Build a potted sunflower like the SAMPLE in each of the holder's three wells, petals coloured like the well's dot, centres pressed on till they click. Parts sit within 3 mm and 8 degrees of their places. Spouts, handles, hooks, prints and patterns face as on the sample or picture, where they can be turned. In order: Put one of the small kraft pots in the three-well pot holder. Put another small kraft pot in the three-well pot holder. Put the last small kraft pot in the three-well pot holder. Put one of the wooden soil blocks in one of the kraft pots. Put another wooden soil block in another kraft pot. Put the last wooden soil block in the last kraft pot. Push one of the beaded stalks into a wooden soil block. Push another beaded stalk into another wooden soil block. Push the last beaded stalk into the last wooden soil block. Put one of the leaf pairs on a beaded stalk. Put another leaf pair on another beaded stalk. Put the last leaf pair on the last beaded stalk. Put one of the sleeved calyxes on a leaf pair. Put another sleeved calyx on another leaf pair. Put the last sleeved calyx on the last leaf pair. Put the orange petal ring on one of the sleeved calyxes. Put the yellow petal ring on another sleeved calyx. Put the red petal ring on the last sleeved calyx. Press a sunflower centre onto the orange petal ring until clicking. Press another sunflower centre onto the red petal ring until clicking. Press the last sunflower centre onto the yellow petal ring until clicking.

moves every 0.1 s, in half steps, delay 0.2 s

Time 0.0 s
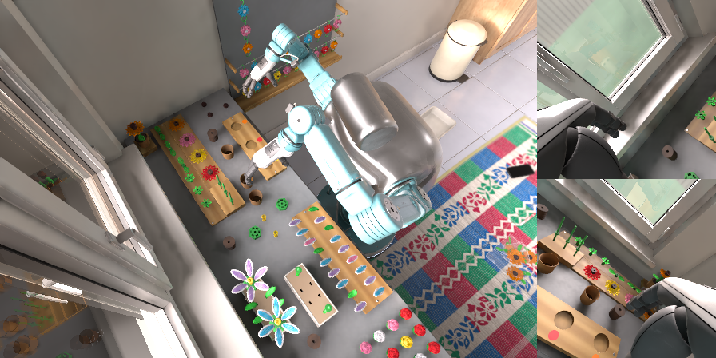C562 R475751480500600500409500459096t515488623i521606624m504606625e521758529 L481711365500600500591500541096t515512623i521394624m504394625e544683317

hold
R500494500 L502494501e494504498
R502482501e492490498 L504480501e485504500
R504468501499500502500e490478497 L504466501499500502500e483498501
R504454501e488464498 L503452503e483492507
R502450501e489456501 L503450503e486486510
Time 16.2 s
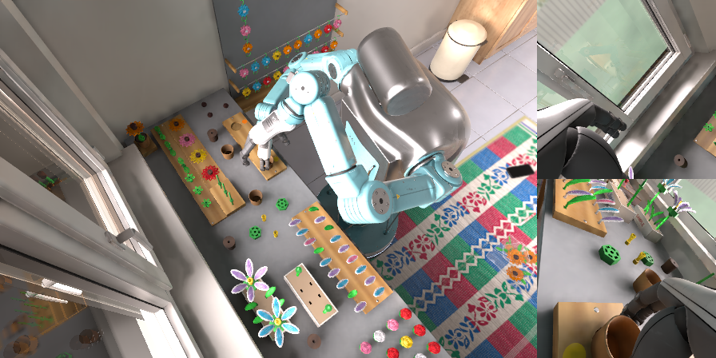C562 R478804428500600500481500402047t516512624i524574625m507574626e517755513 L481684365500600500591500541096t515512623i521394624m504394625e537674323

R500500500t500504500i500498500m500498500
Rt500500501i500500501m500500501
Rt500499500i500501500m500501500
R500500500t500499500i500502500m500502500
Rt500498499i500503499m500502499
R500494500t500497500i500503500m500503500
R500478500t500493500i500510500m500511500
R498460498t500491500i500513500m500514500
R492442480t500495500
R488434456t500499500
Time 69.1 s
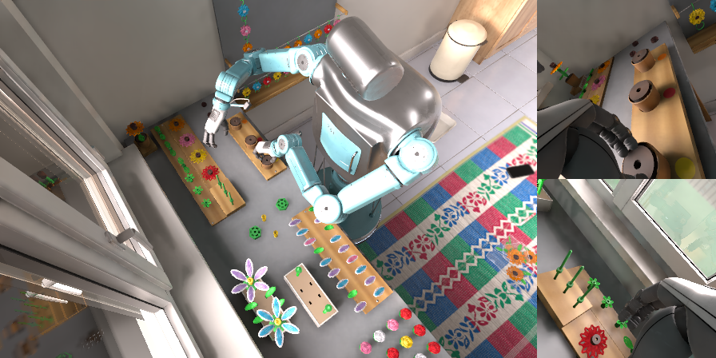C562 R434764432500600500434500425052t515513625i524580625m507581625e470746513 L478798429500600500590500457030t515476624i524432625m506431625e531752352

Li500502500
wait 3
L501500498
Lt500502501i500498500m500498501
Lt500507501i500491500m500493501
L500500500t500510501i500488500m500489500
Li500489500
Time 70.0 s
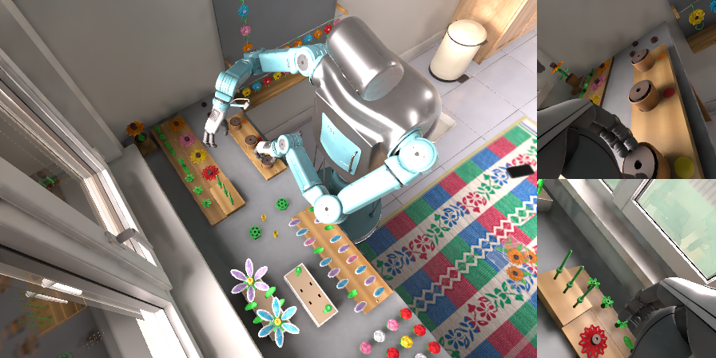C562 R434764432500600500434500425052t515513625i524580625m507581625e470746513 L478798428500600500590500457031t515477624i524432626m506430625e531752351

L499496502t500505500
L500492500i500498500
L499484497500498500500
L489460485500490500500
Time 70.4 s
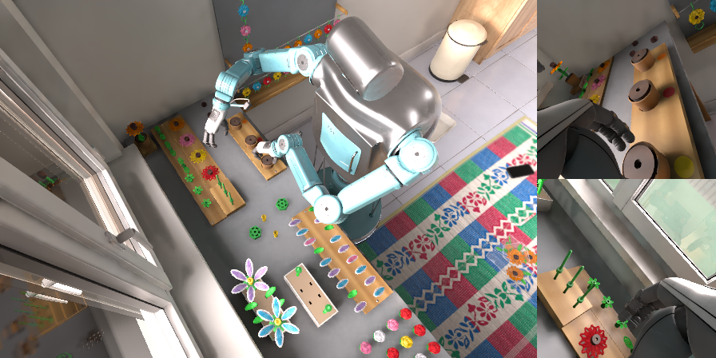C562 R434764432500600500434500425052t515513625i524580625m507581625e470746513 L478797429500600500590500457051t515486625i524420626m506420625e531751351

L478438471500482500500
L464434452500472500500e486468483
L457444443500466500500e480452474
L460460446500470500500e482454477
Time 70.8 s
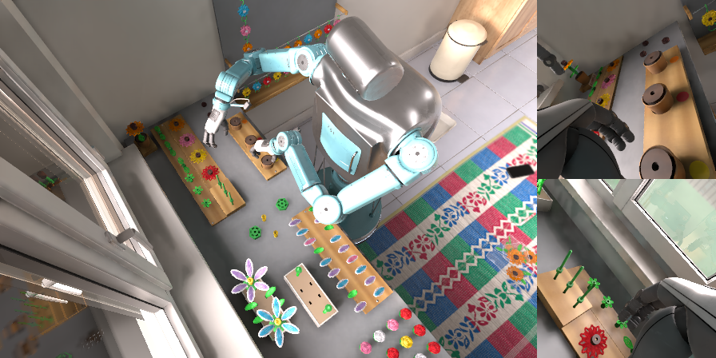C562 R434764432500600500434500425052t515513625i524580625m507581625e470746513 L475788424500600500594500465052t515486625i524420626m506420625e529747349

L469472456500476500500e486460483
L473478462500478500500e488464486
L472480464500478500500e489468489
L473482462500478500500e491468490
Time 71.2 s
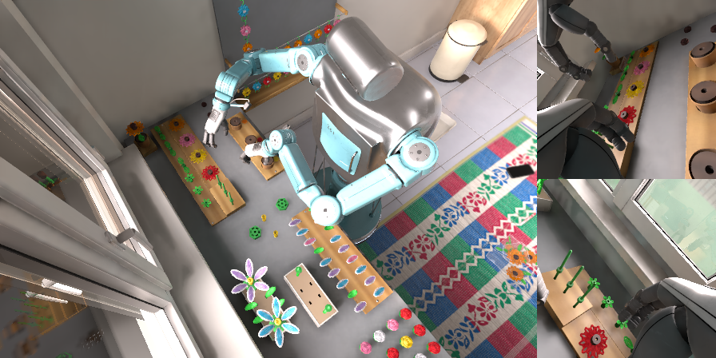C562 R434764432500600500434500425052t515513625i524580625m507581625e470746513 L467780413500600500599500486052t515486625i524420626m506420625e526738345

L473484462500478500500e491466490
L473484462497478501500e492472492
L470484459498476499500e494482498
L460478446500472500500e493470495
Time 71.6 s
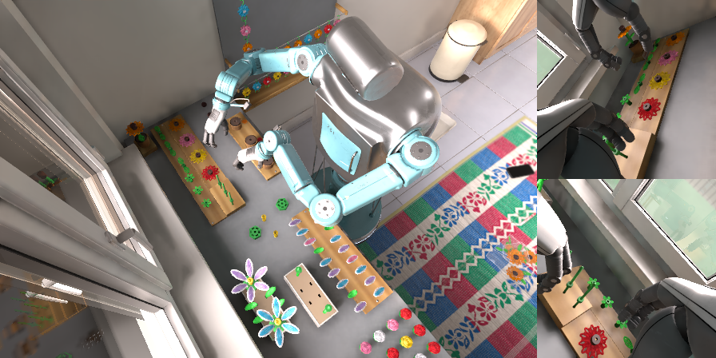C562 R434764432500600500434500425052t515513625i524580625m507581625e470746513 L461776405500600500600500502052t515486625i524420626m506420625e524732343

L449476431500468500500e491456492
L442484421499468502500e494468493
L444498426499472502500e496488498
L460516446500484500500
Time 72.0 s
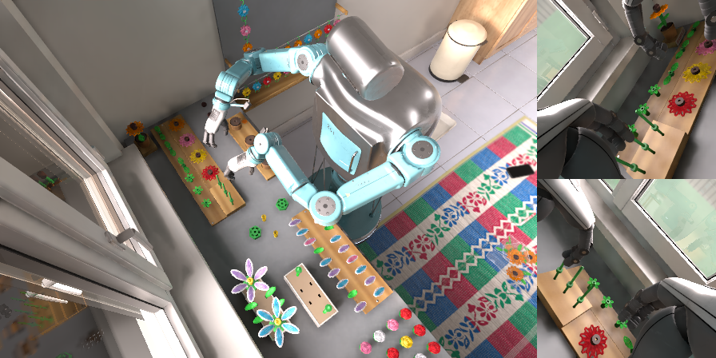C562 R434764432500600500434500425052t515513625i524580625m507581625e470746513 L452771393500600500597500524052t515486625i524420626m506420625e523725341

L477528468
L490524487
hold
hold
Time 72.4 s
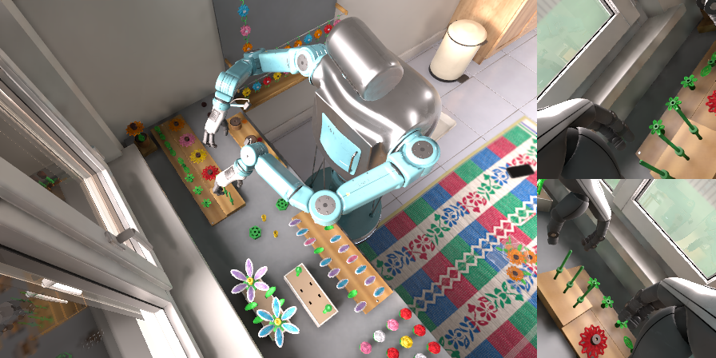C562 R434764432500600500434500425052t515513625i524580625m507581625e470746513 L444775383501600500594499533052t515486625i524420626m506420625e523726342

hold
L500500500t500494500i500506500m500506500
Lt500488500i500512500m500511500
Lt500496500i500501500m500501500
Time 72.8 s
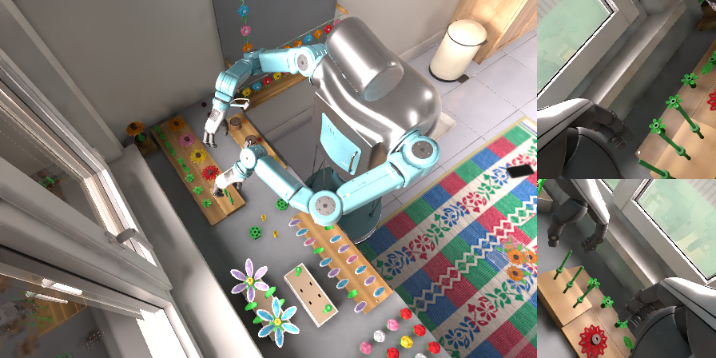C562 R434764432500600500434500425052t515513625i524580625m507581625e470746513 L444776383500600500594500533049t515485625i524421626m506421625e523726342

Lt500496499i500501499m500501499
Lt500497500i500504500m500505500
Lt500498500i500504500m500503500
Lt500499500
